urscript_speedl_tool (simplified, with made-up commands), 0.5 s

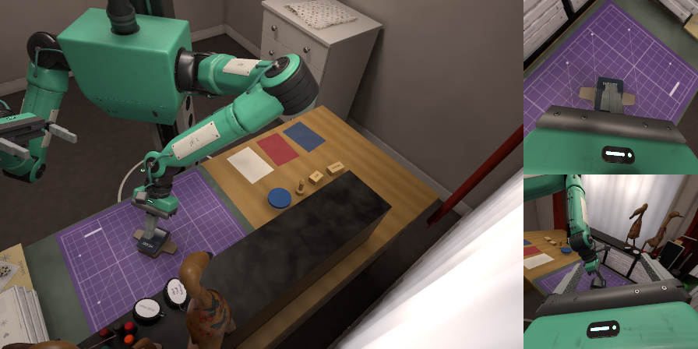R -451 530 489, 92 7 -39, -33 -42 -85, 110. L -255 766 396, -22 82 -53, -92 0 39, 0. Camera 844, 5 78 63, 100 -7 0

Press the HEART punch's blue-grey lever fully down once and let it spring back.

right: speedl(in_tool([0.001, -0.001, -0.001, 0.00, 0.00, 0.00]), a=5)
right: rq_move(0)
left: speedl(in_tool([0.025, -0.002, -0.140, 0.01, 0.00, -0.02]), a=5)
left: rq_move(90)
